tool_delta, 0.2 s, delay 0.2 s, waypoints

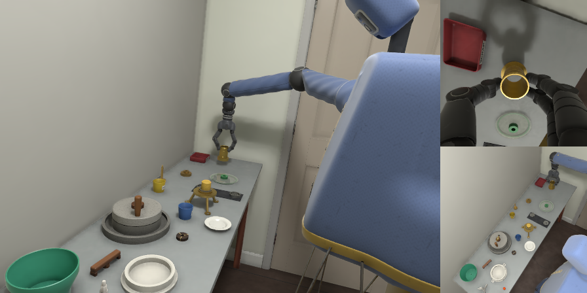R 75 465 1784, 0 100 0, 100 0 -2, 42, tips 0 -33 176, 15 32 178, -15 31 178. Base. Camera 579, 3 25 97, 99 -11 0

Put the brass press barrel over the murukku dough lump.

R404488463500500471486t500530488i500475492m500475492 B500500501
